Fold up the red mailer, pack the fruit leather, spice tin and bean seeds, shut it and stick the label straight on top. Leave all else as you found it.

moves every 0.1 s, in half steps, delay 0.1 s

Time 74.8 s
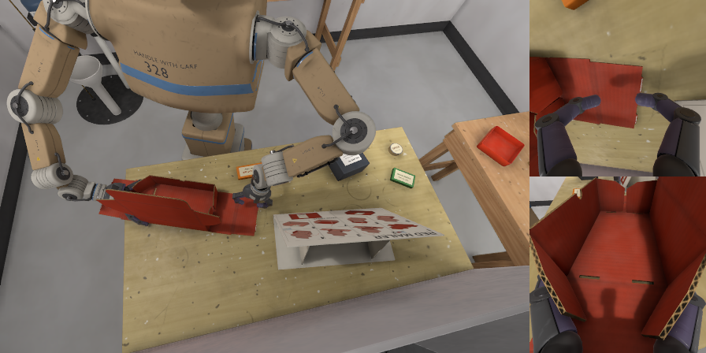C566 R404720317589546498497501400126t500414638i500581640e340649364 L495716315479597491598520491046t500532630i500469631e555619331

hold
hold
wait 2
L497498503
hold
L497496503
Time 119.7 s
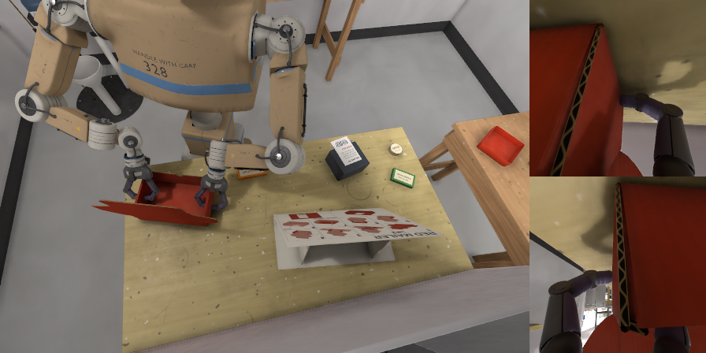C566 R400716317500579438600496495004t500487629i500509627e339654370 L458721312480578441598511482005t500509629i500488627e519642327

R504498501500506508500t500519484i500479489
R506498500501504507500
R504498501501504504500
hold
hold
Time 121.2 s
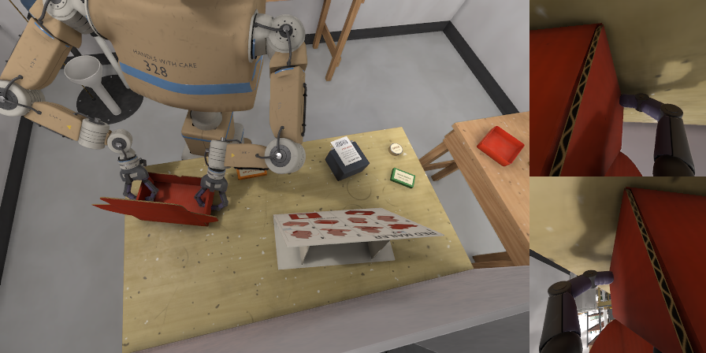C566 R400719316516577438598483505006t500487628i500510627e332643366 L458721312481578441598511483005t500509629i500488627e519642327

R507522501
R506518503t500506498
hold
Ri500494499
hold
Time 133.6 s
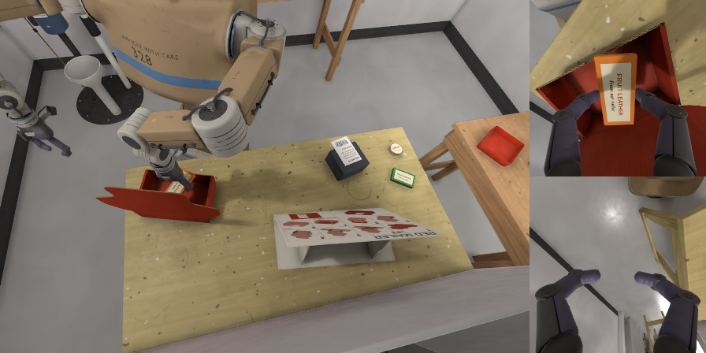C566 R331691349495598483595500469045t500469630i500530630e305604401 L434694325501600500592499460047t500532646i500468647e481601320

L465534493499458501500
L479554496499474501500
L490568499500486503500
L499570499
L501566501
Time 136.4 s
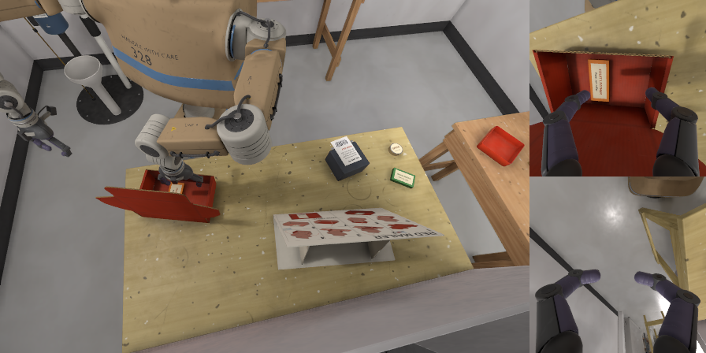C566 R331690349495598483595499469045t500469630i500530630e305604400 L442692326490599508600509503084t500550646i500450647e494602317

L636502521517474511500
L631506519515474510500
L633508521511472509500
L634508522508470506500
L633508524506470503500
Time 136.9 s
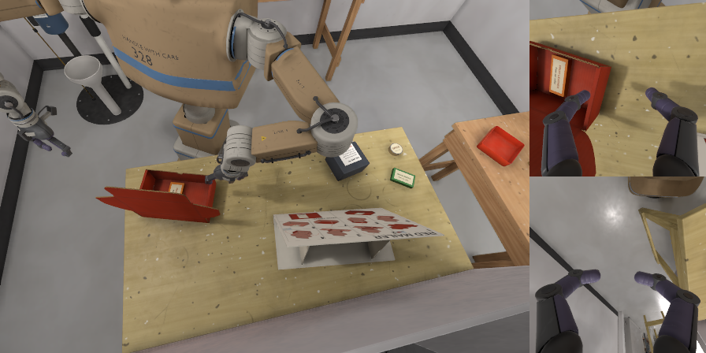C566 R332690349495598483595499469045t500469630i500530630e305604401 L477693331477596515594518529084t500550646i500450647e539608325

L630508524503470500500
L630508524501468499500
L627504526500470497500
L630502529497468494500
L626500531494470491500
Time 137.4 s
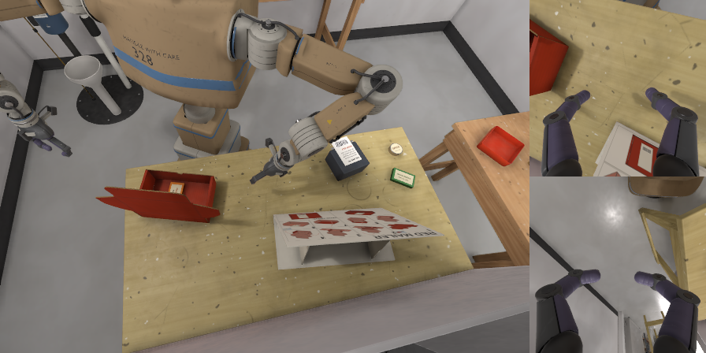C566 R332690349495598483595500469045t500469630i500530630e305604401 L512695337472596509582518554084t500550646i500450647e569610357

L623498531496470490500
L626496533496470487500
L623492533494470486500e505472599
L627490538494470483500
L626488539493472482500
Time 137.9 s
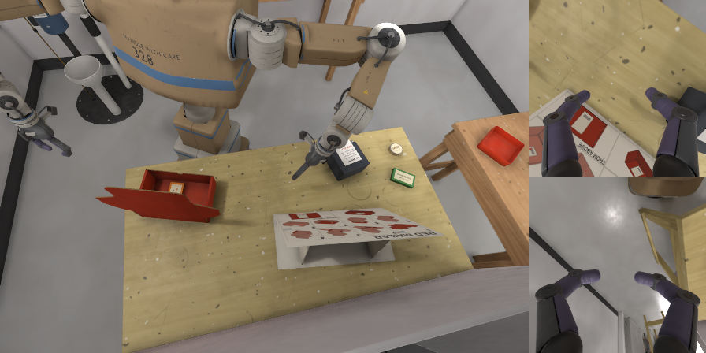C566 R332690349495598483595500469045t500469630i500530630e305604400 L545695345480598498565515574084t500550646i500450647e577608390

L620488539494474480500
L621488541497474480500
L621492543497474480500e487490544
L616494543497474480500e488496542
L616498546499474479500
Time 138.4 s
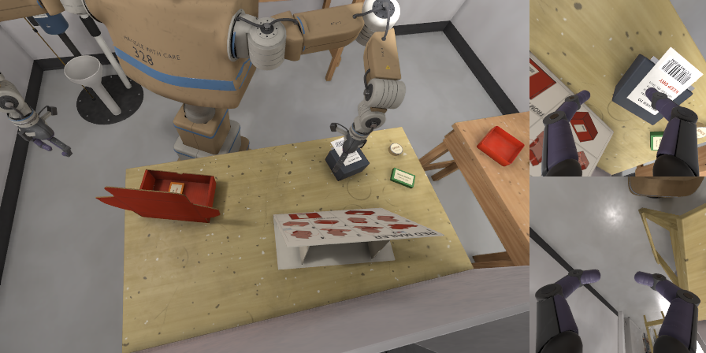C566 R332690349495598483595500469045t500469630i500530630e305604400 L579693355498600492548508588084t500550646i500450647e574602408

L618502546499474476500
L617508548499476476500
L616514552499476476500
L614522553499478473500
L608530553497480472500
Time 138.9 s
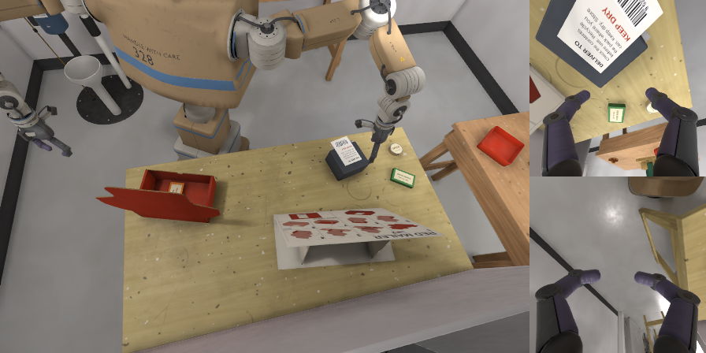C566 R332690349495598483595500469045t500469630i500530630e305604400 L611695368520598492527502596084t500550646i500450647e572602414

L606538553496480470500
L601544555496478470500e500550506
L590544552497480472500
L575538542497486475500
L541522522497492483500
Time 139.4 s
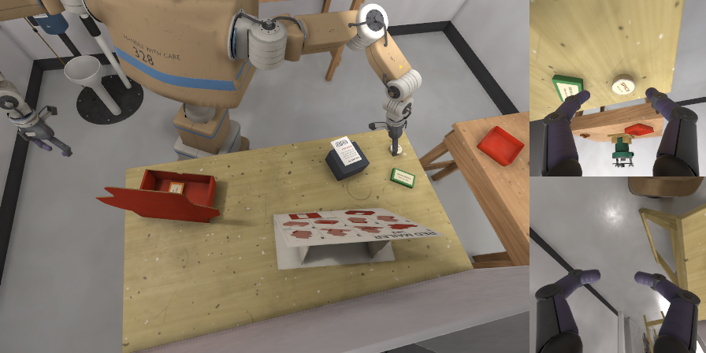C566 R332690349495598483595500469045t500469630i500530630e305604400 L638706382544590496510500600084t500550646i500450647e572612415

L513506507
hold
hold
hold
L499498499
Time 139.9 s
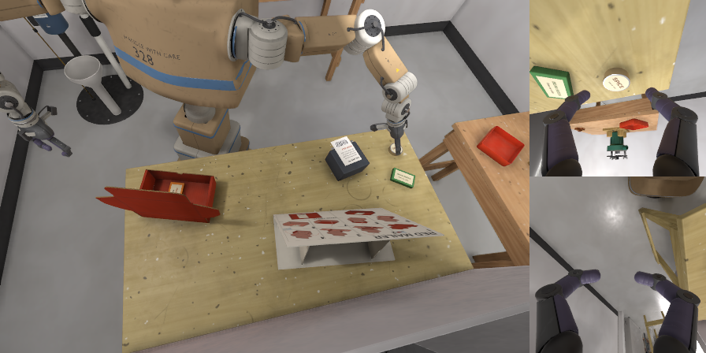C566 R332690349495598483595500469045t500469630i500530630e305604400 L642708384548588496507500600084t500550646i500450647e572616415

L497498497
L496498496
hold
hold
L503506503t500498500i500502500
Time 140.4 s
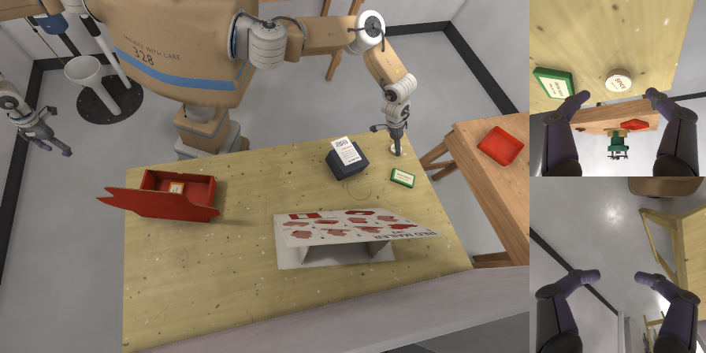C566 R332690349495598483595500469045t500469630i500530630e305604400 L642708383548588496507500600084t500550646i500450647e572616414

L510516501t500495500i500504500
L516526499i500504500
L517532500i500505500
L518532502e500538475
L517528500t500499500e496542479
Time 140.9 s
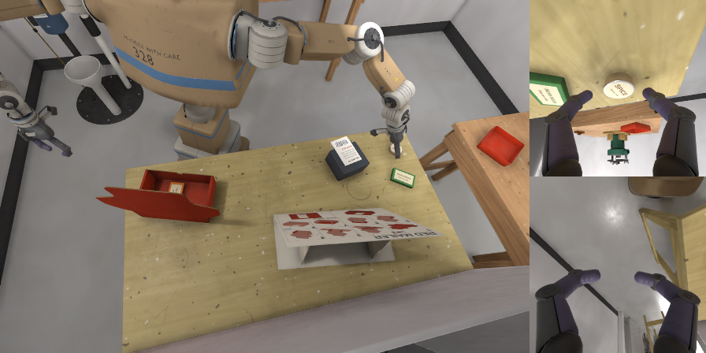C566 R332690349495598483595500469045t500469630i500530630e305604400 L645715382548588496507500600074t500546646i500455647e573621410

L511520500t500502500i500502500e496536484
L506510503t500498500i500508500
Lt500500499i500502500
L499498501t500495499i500507499
L499498501t500499500i500496500
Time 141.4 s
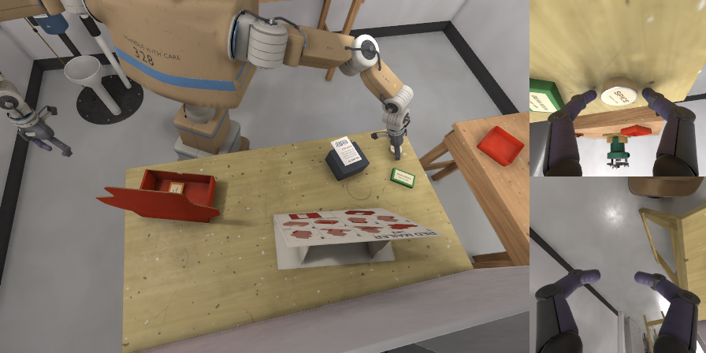C566 R332690349495598483595500469045t500469630i500530630e305604400 L648719382548588496507500600068t500545646i500460647e572628406

hold
hold
Lt500488500i500512500
Lt500488500i500512500
Lt500488500i500512500
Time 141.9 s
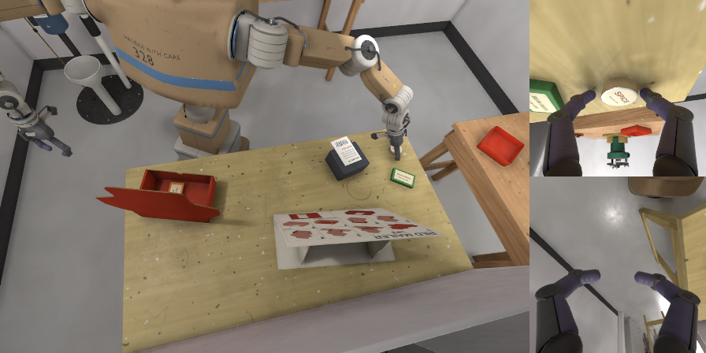C566 R332690349495598483595500469045t500469630i500530630e305604400 L648719382548588496507500600059t500538646i500462647e572628406

Lt500497499i500504499
Lt500494499i500510498
Lt500491498i500515496
Lt500490498
Lt500489498i500515497
